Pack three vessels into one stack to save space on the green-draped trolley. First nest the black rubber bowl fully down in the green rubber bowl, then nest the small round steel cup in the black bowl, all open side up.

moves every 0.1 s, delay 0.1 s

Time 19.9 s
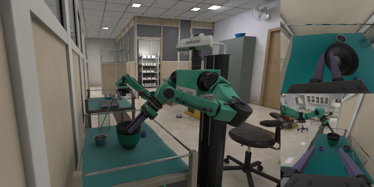C510 R480549498528530409404500471080e528563572 L486567418430572497479483596016e594544405

L480482517499495492500
L465493522498494490500
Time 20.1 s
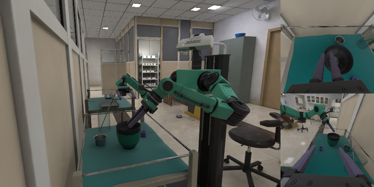C510 R480548498528530409404500471080e528563572 L486562420432573496477484596016e591544405

L458498525497494489500
L458499525497494489500
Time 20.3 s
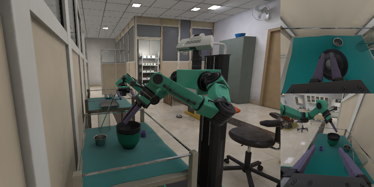C510 R480549498528530409404500471080e528563572 L478561425438578492472487595016e577545409

L460500525497493490500
L462504525497493491500
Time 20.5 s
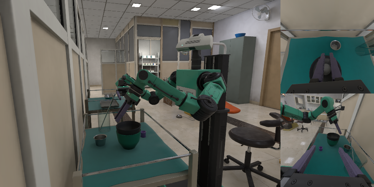C510 R479549498528530409404500471080e528563572 L468561430446583488467492594016e563541417

L469517521498495492500
L477529515498497494500
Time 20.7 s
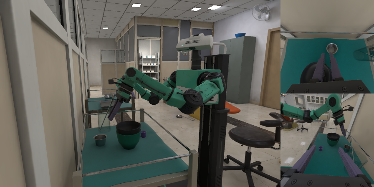C510 R479549498528530409404500471080e528563572 L460561435453587484461497592016e553536426

L488529506499498498500
L497521501
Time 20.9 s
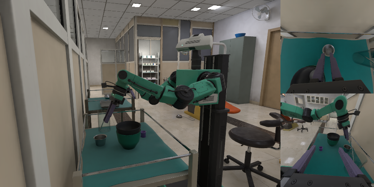C510 R479549498528530409404500471080e528563572 L454569440460590481459501591016e547534434

L501511499
hold
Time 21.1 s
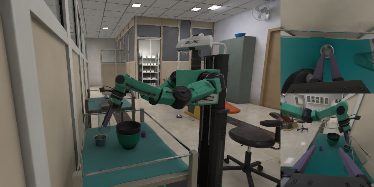C510 R479549498528530409404500471080e528563572 L453572440459589481458500591016e547535434

hold
hold
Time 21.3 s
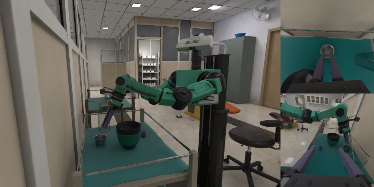C510 R480549498528530409404500471080e528563572 L453573439459589481458500591016e547536434

hold
hold
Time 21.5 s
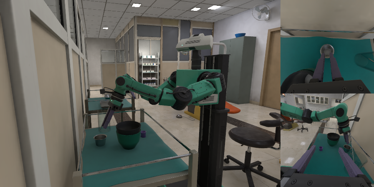C510 R479549498528530409404500471080e528563572 L453573439459589481458500591016e547536434

L502500499
hold
hold
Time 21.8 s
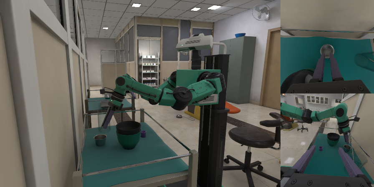C510 R479549498528530409404500471080e528563572 L453573439459589481458500591016e547536434

hold
L499505499
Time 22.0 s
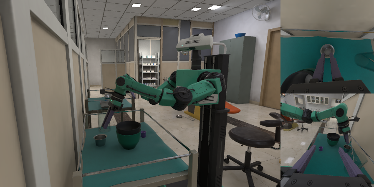C510 R479549498528530409404500471080e528563572 L453574439459589481458500591016e547536434

L497512497
L493522496
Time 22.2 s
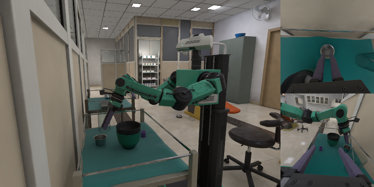C510 R479549498528530409404500471080e528563572 L452576439459589481458500591016e547537434

L491529495e495498508
L493525496e495496507
